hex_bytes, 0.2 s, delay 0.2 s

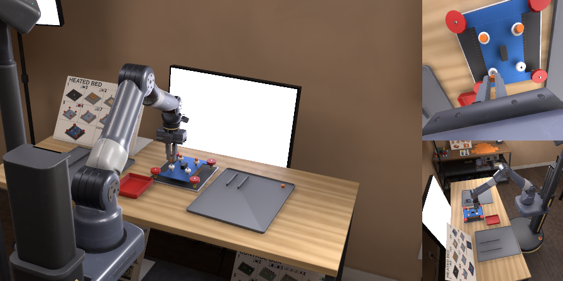R -128 886 1763, 0 100 0, 95 0 -32, 13. Base. Camera 976, 1 42 91, 100 -3 0

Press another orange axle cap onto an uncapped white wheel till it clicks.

8027FC807800800800FFF800800800
